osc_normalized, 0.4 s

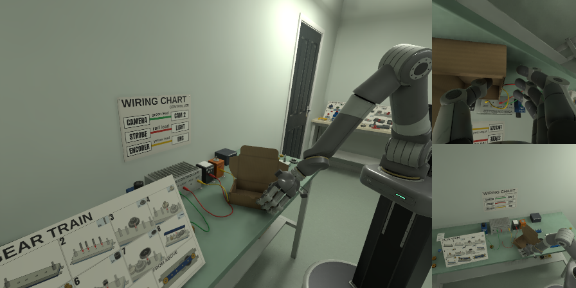R 590 -133 53, 56 -27 -79, 43 90 0, 46, tips 0 -36 176, 30 33 178, 0 34 178, -30 33 178. Base. Camera 994 563 563, -23 -92 -31, -97 23 3

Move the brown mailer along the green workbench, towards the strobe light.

[-0.048, 0.057, 0.395, 0.000, 0.000, 0.000, 0.39, 0.000, 0.000, 0.000, 0.000, 0.000, 0.000, 0.000, 0.000, 0.000, 0.000, 0.000, 0.000, 0.002, 0.000, 0.001]
